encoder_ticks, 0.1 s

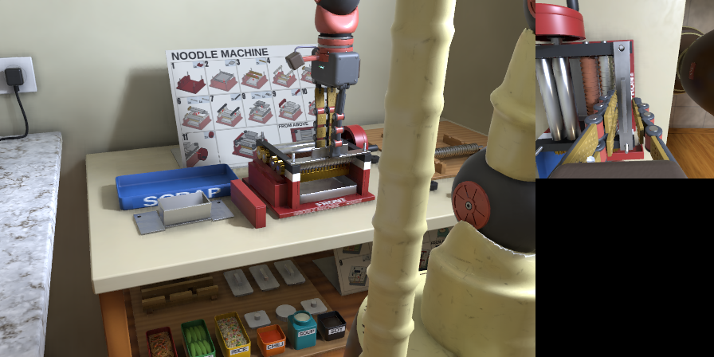R joints -3 -11 30 107 0 54 88, 457 22 129, -1 0 -100, -100 -8 1, 22. Torso joints 119. Camera -359 430 432, 87 -30 -38, -32 -95 0
2016,1925,2384,3270,2048,2666,3051,22,119

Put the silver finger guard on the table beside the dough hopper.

2015,1926,2385,3269,2047,2666,3052,0,119
